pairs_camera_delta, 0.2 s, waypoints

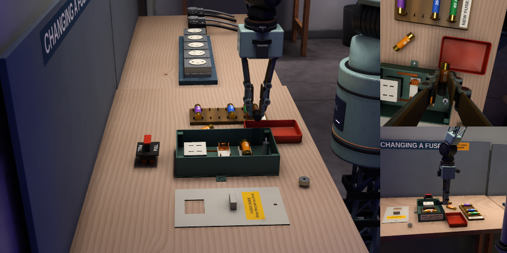R 194 -56 1579, 0 91 42, 100 -1 1, 20. Camera 756, -2 -90 -43

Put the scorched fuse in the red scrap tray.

position x=+35 y=-10 z=+34 rotation rx=+0.8 ry=+0.3 rz=-0.8 grip=-19
